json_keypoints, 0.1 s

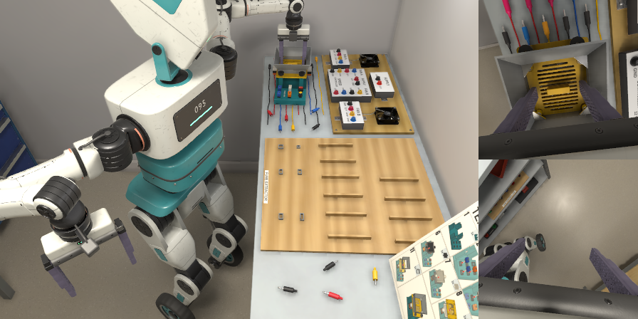R 220 -470 229, 0 0 -100, -40 -92 0, 128. L 57 720 101, 0 0 -100, 90 43 0, 82. Base. Camera 764 -647 993, -44 57 -69, 83 56 -6
{"right": {"points": [219.7, -470.6, 349.2, 249.0, -402.4, 229.3, 190.0, -538.1, 229.1]}, "left": {"points": [57.0, 719.4, 221.4, 102.6, 741.8, 101.4, 10.8, 697.8, 101.4]}, "base": [0.0, 0.0, 0.000]}

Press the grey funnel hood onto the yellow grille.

{"left": {"points": [57.2, 719.5, 240.9, 102.7, 741.9, 120.8, 10.9, 697.9, 120.9]}, "base": [0.0, 0.1, 0.000]}
